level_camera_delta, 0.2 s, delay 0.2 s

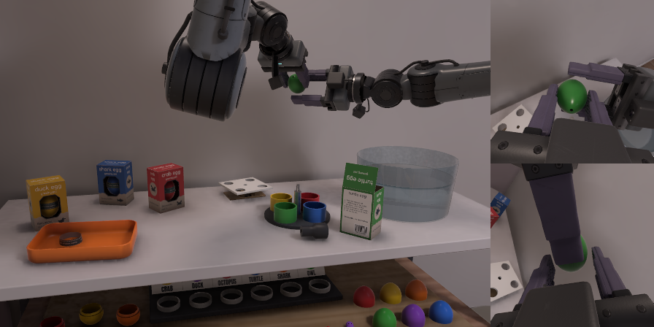R 131 95 1093, -90 3 44, 22 -83 52, 54. L 118 76 1069, 38 57 73, 90 -3 -44, 40. Base. Camera 371, 0 25 97, 100 0 0

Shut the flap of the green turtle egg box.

R514500493500500500500 L500500500500500500498 B500500500
